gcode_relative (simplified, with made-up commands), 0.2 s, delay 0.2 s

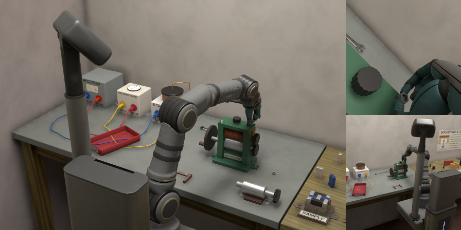R 552 -85 162, 0 0 -100, 100 -2 0, 4, tips 14 27 91, 15 51 92, 5 36 62. Base. Camera -874 -621 961, 76 46 -45, 51 -86 -1

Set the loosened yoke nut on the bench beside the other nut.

G91 G1 X0.4 Y-0.4 Z0.3 A-0.1 B0.0 C6.0 S0.0
M100 (thumb) 0.9 5.7 -2.0
M100 (index) 0.5 -1.7 -3.0
M100 (middle) 0.0 -0.1 -2.2
